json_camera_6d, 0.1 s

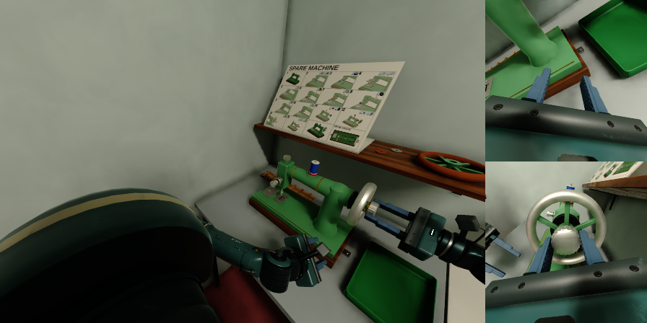R 371 138 456, -65 -37 66, 69 -64 32, 43. L 226 270 488, 74 15 65, 20 88 -43, 50. Base. Head 50 29. Camera 1357, 0 -87 -48
{"right": {"position": [0.371, 0.138, 0.456], "rotation": [-0.303, -0.667, -0.681, 0.693, -0.644, 0.323], "gripper": 0.043}, "left": {"position": [0.226, 0.270, 0.488], "rotation": [0.639, -0.450, -0.624, 0.196, 0.879, -0.434], "gripper": 0.050}, "base": [0.000, 0.000, 0.000], "head": [0.865, 0.506]}

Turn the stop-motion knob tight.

{"right": {"position": [0.371, 0.138, 0.456], "rotation": [-0.179, -0.768, -0.615, 0.730, -0.523, 0.440], "gripper": 0.037}, "left": {"position": [0.226, 0.270, 0.488], "rotation": [0.639, -0.451, -0.624, 0.196, 0.879, -0.434], "gripper": 0.050}, "base": [0.000, 0.000, 0.000], "head": [0.863, 0.506]}
